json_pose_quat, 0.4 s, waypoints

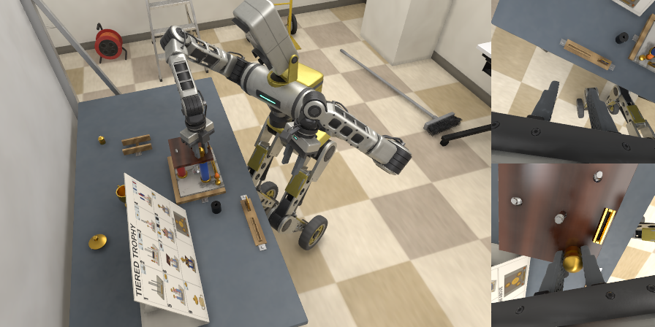R 404 -59 169, 0 0 -100, -100 2 0, 25. L 333 288 293, 28 -9 -95, -29 -96 0, 42. Base. Camera 943 732 1106, -47 -49 -73, -69 72 -4
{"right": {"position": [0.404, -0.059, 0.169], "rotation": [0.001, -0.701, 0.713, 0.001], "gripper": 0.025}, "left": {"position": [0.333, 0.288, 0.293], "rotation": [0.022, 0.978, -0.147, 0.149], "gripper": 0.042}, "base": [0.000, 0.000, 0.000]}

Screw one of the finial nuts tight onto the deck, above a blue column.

{"right": {"position": [0.405, -0.060, 0.169], "gripper": 0.040}, "left": {"position": [0.334, 0.287, 0.293]}}
